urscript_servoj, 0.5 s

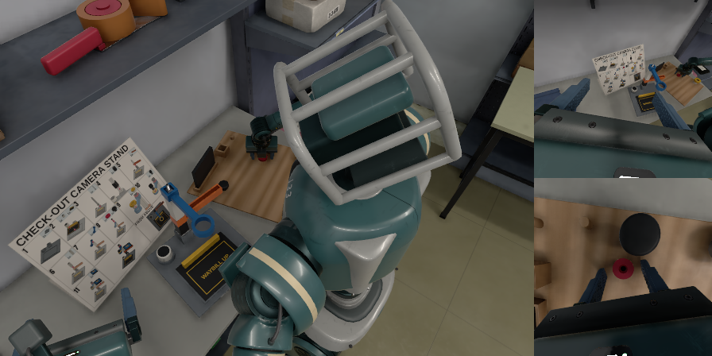R joints 65 46 -97 88 -126 68 106, 491 -306 25, 17 -23 -96, -79 -61 0, 60. L joints 121 127 -55 122 -50 91 -20, 209 432 538, 80 -34 -50, -46 -88 -14, 110. Torso joints 482. Base. Camera -97 400 1039, 39 -49 -78, -79 -62 -1
servoj([1.1304, 0.8084, -1.6912, 1.5297, -2.1925, 1.1949, 1.8449]) # right
rq_move(116) # right
servoj([2.1079, 2.2101, -0.9645, 2.1354, -0.8812, 1.5891, -0.3435]) # left
rq_move(0) # left
set_torso([0.482])
set_base([0.000, 0.000, 0.0000])

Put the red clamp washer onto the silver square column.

servoj([1.1282, 0.8059, -1.6914, 1.5250, -2.1940, 1.1915, 1.8442]) # right
rq_move(184) # right
